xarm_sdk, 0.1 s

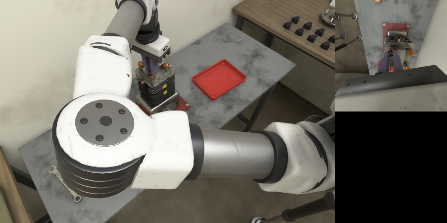R 706 46 981, 1 -1 -100, 96 28 1, 12. Base. Camera 305 287 1458, 45 -32 -84, -63 -77 -4
arm.set_servo_cartesian([705.6, 46.0, 980.5, 179.5, 0.5, 106.0])
arm.set_gripper_position(93)
base.move(0.0, 0.0, 0.0)

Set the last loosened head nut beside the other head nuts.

arm.set_servo_cartesian([705.6, 47.5, 990.6, 179.5, 0.5, 105.4])
arm.set_gripper_position(0)
base.move(-0.1, 0.2, 0.0)
